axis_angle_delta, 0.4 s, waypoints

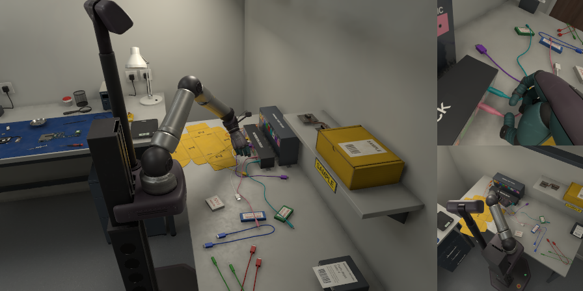R 494 322 900, 31 -3 -95, 4 -100 4, 4, tips 17 34 106, 18 61 108, 7 43 70, -10 41 62, -22 40 55. Base. Camera 142 -1013 1819, 13 84 -53, 98 -17 -4

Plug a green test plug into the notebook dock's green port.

position: -2.0 0.0 1.0; rotation: 0.76 -0.16 -0.63 3.1; thumb: 0.0 0.0 0.0; index: 0.0 -0.1 0.0; middle: 0.0 0.0 0.3; ring: 0.0 0.0 0.3; little: 0.0 0.0 0.3
